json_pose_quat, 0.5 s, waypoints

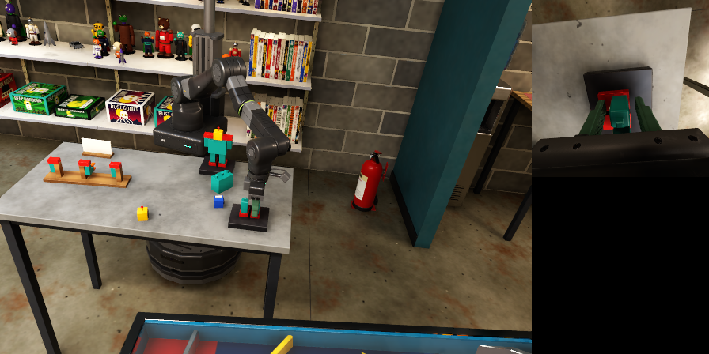R 567 520 54, 0 0 -100, 97 23 -1, 43. Base. Camera 1576 818 852, -81 -22 -54, -31 95 8
{"arm": {"position": [0.567, 0.520, 0.054], "rotation": [0.000, -0.620, -0.784, 0.003], "gripper": 0.043}, "base": [0.000, 0.000, 0.000]}

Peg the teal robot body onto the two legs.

{"arm": {"position": [0.558, 0.508, 0.116], "rotation": [0.000, -0.637, -0.771, 0.004], "gripper": 0.083}}
